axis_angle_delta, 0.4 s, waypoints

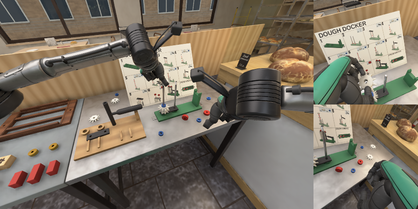R 498 -102 127, 12 23 -97, 87 -50 -1, 18, tips 17 24 107, 17 70 108, 7 44 74, -10 40 66, -22 39 60. L 625 67 195, 21 -39 -89, -88 -48 0, 18, tips 17 -24 107, 17 -68 108, 6 -45 63, -10 -43 56, -22 -42 51. Base. Head 10 24. Camera 212 16 419, 75 16 -64, 17 -98 -5

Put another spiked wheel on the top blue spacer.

right position: 0.0 0.0 0.0; gripper: 1.8; thumb: 0.0 0.0 0.0; index: 0.0 0.0 0.0; middle: 0.0 0.0 0.0; ring: 0.0 0.0 0.0; little: 0.0 0.1 -0.1
left position: 0.1 0.1 -1.1; rotation: -0.02 -0.19 -0.98 0.2; gripper: 0.2; thumb: 0.0 -0.5 -0.3; index: 0.1 0.7 -0.3; middle: 0.0 0.1 0.0; ring: 0.0 0.0 0.0; little: 0.0 0.0 0.0
base: 0.0 0.0 0.0
head: -0.1 0.0
